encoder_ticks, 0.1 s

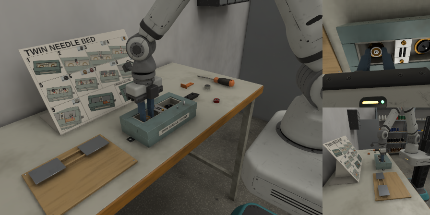R joints -27 27 115 0 39 30, 481 215 858, 0 0 -100, -6 -100 0, 24. Torso joints 436. Base. Camera 38 640 1229, 58 -65 -49, -76 -65 -4
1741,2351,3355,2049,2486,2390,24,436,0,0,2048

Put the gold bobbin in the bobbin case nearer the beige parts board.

1741,2352,3355,2049,2485,2391,34,436,0,0,2048
